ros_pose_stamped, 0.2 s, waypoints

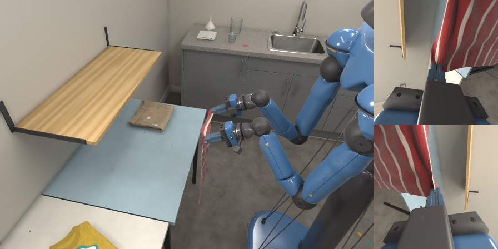R 549 -137 1118, 88 0 -47, 47 0 88, 3. L 548 67 1118, 88 0 -47, -47 0 -88, 2. Base. Camera 472 893 1851, 15 -77 -62, -98 -22 2
right_pose: {position: {x: 0.5492, y: -0.1369, z: 1.1184}, orientation: {x: 0.607, y: 0.606, z: 0.362, w: 0.365}}
right_gripper: {position: 0.0026}
left_pose: {position: {x: 0.5478, y: 0.0669, z: 1.1176}, orientation: {x: -0.606, y: 0.605, z: -0.364, w: 0.365}}
left_gripper: {position: 0.0022}
base: {forward: 0.0000, left: 0.0000, turn_left: 0.000}

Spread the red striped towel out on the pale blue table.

right_pose: {position: {x: 0.5488, y: -0.1366, z: 1.0991}, orientation: {x: 0.606, y: 0.606, z: 0.363, w: 0.365}}
right_gripper: {position: 0.0000}
left_pose: {position: {x: 0.5472, y: 0.0676, z: 1.0983}, orientation: {x: -0.606, y: 0.605, z: -0.364, w: 0.366}}
left_gripper: {position: 0.0006}
base: {forward: 0.0002, left: 0.0001, turn_left: 0.000}
